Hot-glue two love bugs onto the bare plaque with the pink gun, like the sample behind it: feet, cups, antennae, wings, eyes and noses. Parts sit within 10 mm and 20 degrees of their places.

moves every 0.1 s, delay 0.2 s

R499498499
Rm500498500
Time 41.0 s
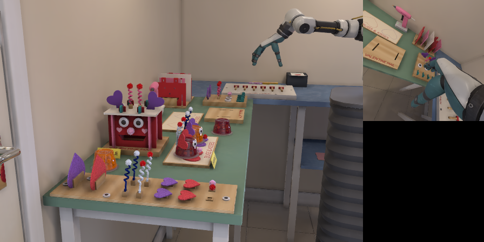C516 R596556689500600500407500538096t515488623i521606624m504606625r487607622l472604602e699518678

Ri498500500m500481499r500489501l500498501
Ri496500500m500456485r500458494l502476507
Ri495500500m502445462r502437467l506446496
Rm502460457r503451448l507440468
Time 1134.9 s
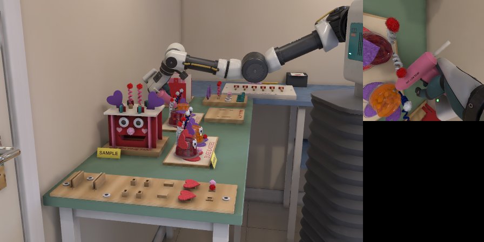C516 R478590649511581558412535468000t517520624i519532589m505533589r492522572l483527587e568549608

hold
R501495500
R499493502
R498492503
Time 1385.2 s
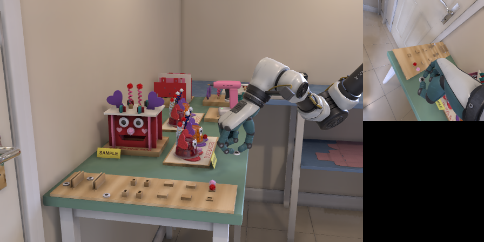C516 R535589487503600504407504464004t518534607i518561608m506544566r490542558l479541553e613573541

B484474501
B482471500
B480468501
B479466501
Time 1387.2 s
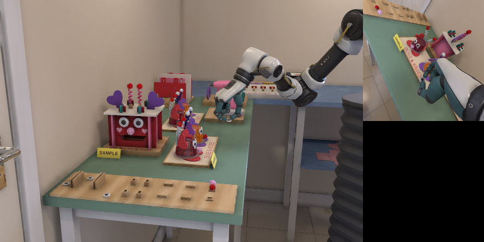C516 R539589567503600504407504463004t518534607i518561608m506544566r490542558l479541553e616573621

B491486500
B493490500
B496494500
hold
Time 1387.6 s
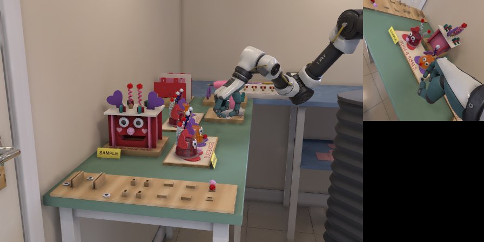C516 R540589577503600504407504462004t518534607i518561608m506544566r490542558l479541553e616574631

hold
R496492508500509499500
R492487520499518499500
R489495534499527500500
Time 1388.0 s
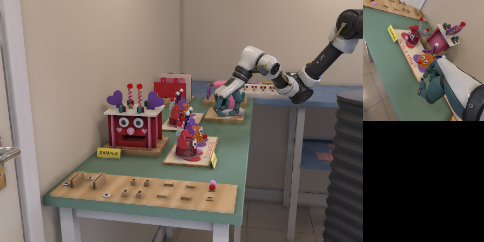C516 R540589577503600504407504462004t518534607i518561608m506544566r490542558l479541553e616574632

R489513541499532501500
R491535542499531502500
R493547536499527504500r500500501
R496549524500518503500t500504498i501496498
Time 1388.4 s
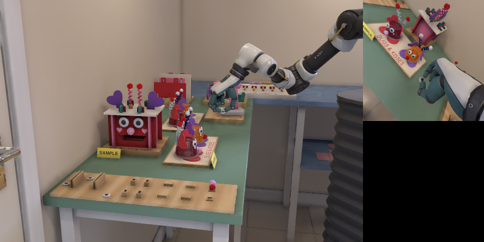C516 R536590590504600501400504498004t518534607i518561608m506544566r490542558l479541553e617565643

R499542513500510502500m500501499r500500499l500500499
R500530504t500505497i501495497m500501498r500501498l500501498
R501519501t500504498i501496498m500501498r500501498
R501509499t500503498
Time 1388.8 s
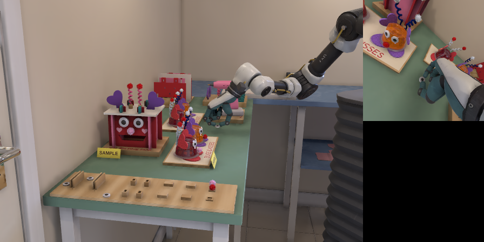C516 R534606599501600500402501519004t517534607i518561608m506544566r490542559l479541553e624572639

hold
Ri500497499m500499501r500499501l500500501
Rt500503499l500499501
Rm500499502l500499502
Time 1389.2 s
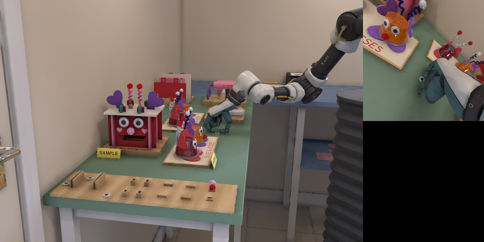C516 R534611599500600500402500519004t517533606i519561607m506545564r490543557l478541552e626574637

Rt500501500i500499500m500500501l501500500
R500499499t501500500i501500500m500501499r500501499l500501499
Rt500498500i500502500
Rt500495501i500505500
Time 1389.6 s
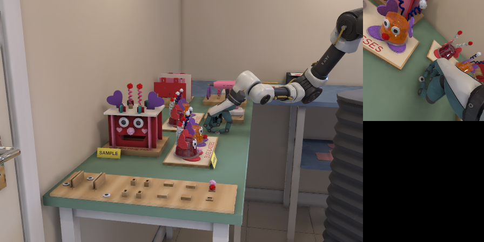C516 R534611599500600500402501519004t517533606i518561607m506544566r490542558l478541553e626574637

Rt499492501i499507500m500499502r500499502l500500501
Rt500494501m500499505r500498504l501499504
Rt500497499m500499507r499500504l500499503
Rt500499499m500500506r500500504l501498505
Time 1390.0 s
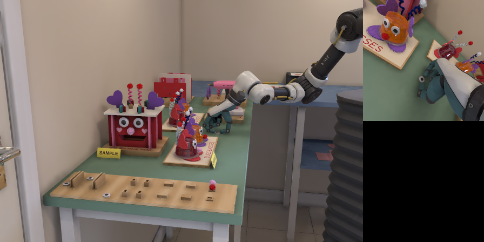C516 R534611599501600500402501519013t517527607i518566607m506544566r490542558l478541553e626574637

R500491499m500500504l501498503
R500478498r500500502l501499503
R500468498m500500501r500500502l500500502
R500467498m500500501
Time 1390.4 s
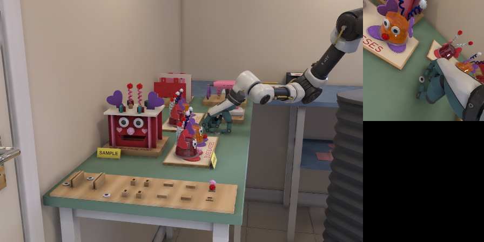C516 R534611599501600500402501519015t517526606i518568607m506544573r490542563l479539558e626574637

R500474499r500499501
Rr500499501
R501495499
hold
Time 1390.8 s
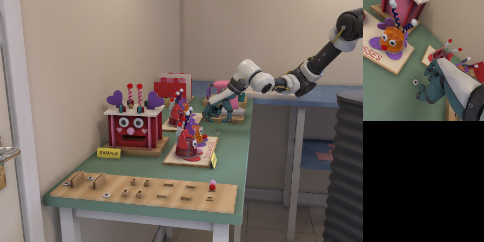C516 R533599599500600500402500519015t517526606i518568607m506544574r490541565l479539559e620566644

hold
Ri499501501
Rt501497504i499504506m500500504r500499501
Rt501488514i499516516m499505523r500497512l501499504
Rt500475517i501528516m498528544r498512541l501500525
Rt498469511i503530508m498552543r497542553l497523546
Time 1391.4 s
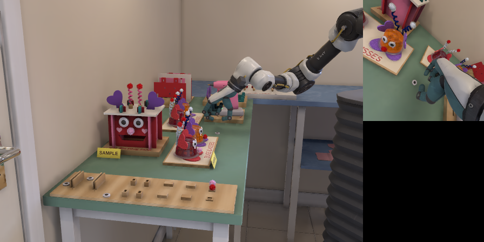C516 R534599599501600500402501519017t517525607i517570610m506543575r490540566l479539560e621566644

Rt499476503i505519501m499551525r497568538l492558539
Rt498488500i504508499m500532507r500547515l492562515
Rt499495499m500517500r500523500l497536497
Rr500510498l500515494
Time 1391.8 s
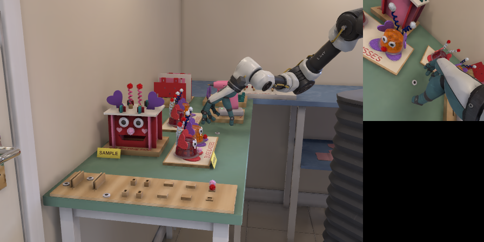C516 R534599599501600500402501519094t517491624i520605624m504595626r487591624l473578610e621566644

Rl500506497
R503498499500501501500
R516496503503504507500r500501500
R530492507506506514500
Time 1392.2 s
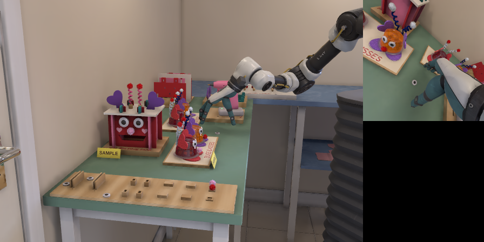C516 R534599599501600500402501519096t516489623i521606624m504606625r487606622l472603603e621566644

R538483508512500520500
R535475507518491521500
R525474505526483517500
R514479505532479510500
